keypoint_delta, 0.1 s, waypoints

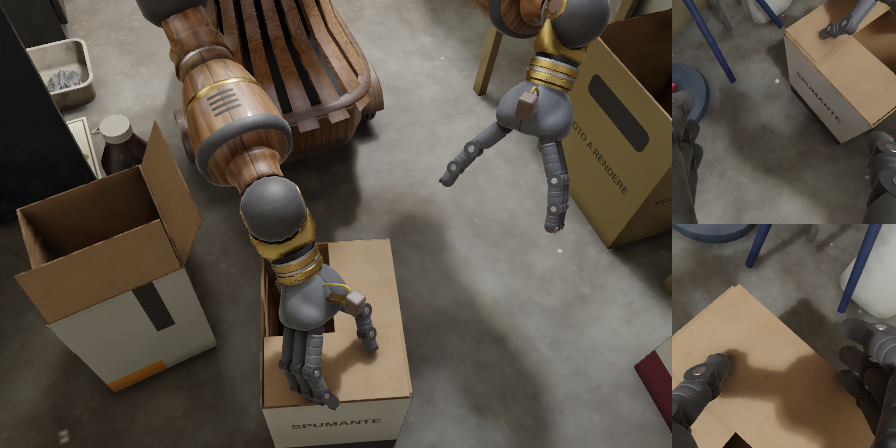R 13 728 261, 36 76 -54, -64 -21 -73, 85, tips 0 -52 145, 23 51 147, 0 51 147, -23 51 147. L 218 606 447, -30 73 -61, -81 15 57, 126, tips 0 76 145, 23 -74 147, 0 -74 147, -23 -74 147. Camera 1044, 0 83 55, 100 0 0

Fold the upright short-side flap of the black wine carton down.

R495482502518508524480494479t500480499i500516500m500516500r500516500 L500501499t500499500i500501500m500501500r500501500
